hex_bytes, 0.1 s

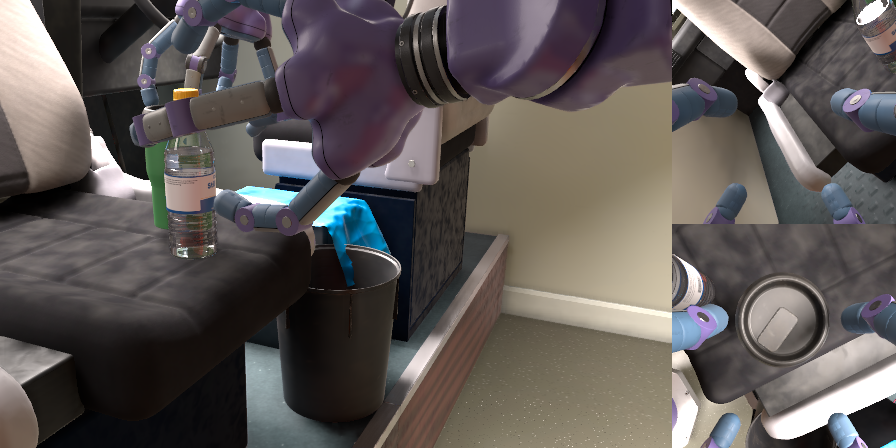R -184 133 956, -26 96 -13, 6 15 99, 128, tips 0 -74 179, 75 0 179, 0 74 179, -73 0 179. L -96 83 535, -82 29 49, 52 2 86, 109, tips 0 65 179, 65 0 179, 0 -64 179, -65 0 179. Camera 713, 0 30 95, 100 -1 0

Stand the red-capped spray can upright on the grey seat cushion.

7DE8307A4800800800582800800800800800800800800800800800800800800800800800800706800800800800800800800800800800800800
